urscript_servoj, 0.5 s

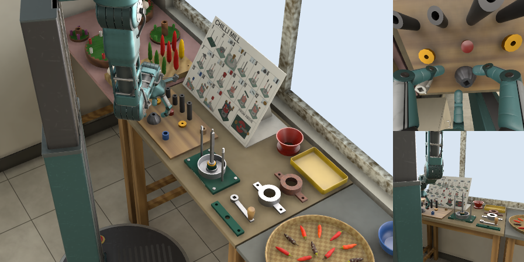R joints -71 -2 83 8 -42 168, 180 330 38, 0 0 -100, -19 -98 0, 62, tips 0 -39 147, 34 20 147, -34 20 147. Torso joints 791. Base. Camera 38 -1448 1590, 12 72 -68, 99 -17 0
servoj([-1.2441, -0.0402, 1.4565, 0.1402, -0.7263, 2.9322])
rq_move(148)
set_thumb([0.000, -0.039, 0.147])
set_index([0.034, 0.020, 0.147])
set_middle([-0.034, 0.020, 0.147])
set_torso([0.791])
set_base([0.000, 0.000, 0.0000])

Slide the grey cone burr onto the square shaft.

servoj([-1.2462, -0.0181, 1.3464, 0.1361, -0.6357, 2.9405])
rq_move(175)
set_thumb([0.000, -0.030, 0.138])
set_index([0.026, 0.015, 0.136])
set_middle([-0.025, 0.015, 0.136])
set_base([0.000, 0.000, -0.0003])
